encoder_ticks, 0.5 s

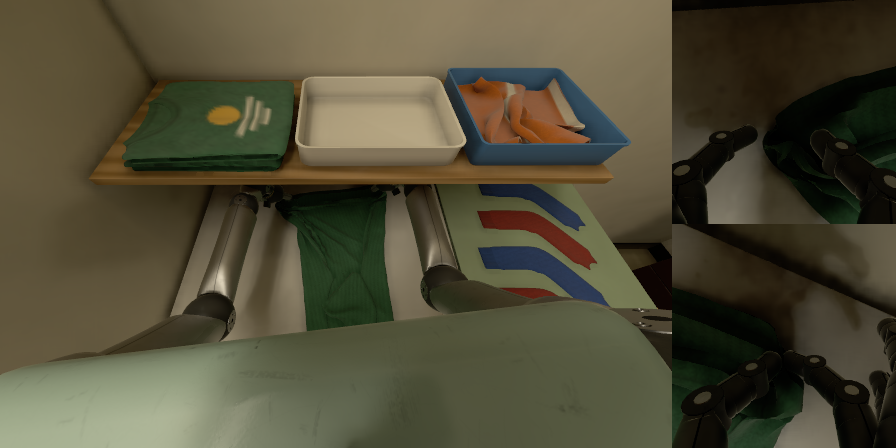R joints 23 3 4 72 -20 -66 84, 699 -244 798, 46 8 -88, 35 -93 10, 0, tips 0 -11 145, 23 77 145, 0 6 147, -23 77 145. L joints 22 2 -10 76 -13 -68 99, 687 150 802, 46 -7 -89, -23 -97 -4, 41, tips 0 30 145, 23 -102 129, 0 -29 147, -23 -103 129. Torso joints 800. Base. Head -6 59. Camera 123 -8 1511, 51 -6 -86, -11 -99 0
2305,2085,2094,2871,1820,1293,3003,0,0,-11,145,23,77,145,0,6,147,-23,77,145,2293,2069,1929,2907,1905,1274,3179,41,0,30,145,23,-102,129,0,-29,147,-23,-103,129,800,0,0,2048,1976,2717

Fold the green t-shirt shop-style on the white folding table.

2305,2085,2094,2871,1820,1293,3003,0,0,5,137,23,77,145,0,-20,132,-23,78,145,2294,2049,2000,2874,1859,1301,3164,41,0,31,145,23,-102,129,0,-29,147,-23,-102,129,800,0,0,2048,1976,2717
